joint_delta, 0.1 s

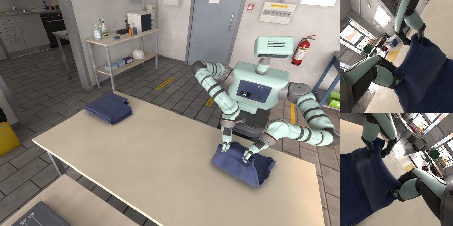R joints 117 43 -103 93 -120 57 -125, 599 -29 168, -1 0 -100, 96 27 -1, 2, tips 13 38 101, 16 53 105, 4 52 105. L joints 73 48 -48 101 74 -78 59, 611 82 169, 14 -7 -99, -88 45 -16, 3, tips 14 -36 103, 17 -52 105, 4 -51 105. Torso joints 210. Base. Camera 1257 3 811, -71 -38 -60, -50 86 5

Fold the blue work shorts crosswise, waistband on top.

R501501500503498501503498t505527483i501476489m500486493 L499501500503499499502497t504469481i499524489m500513494 B454506500
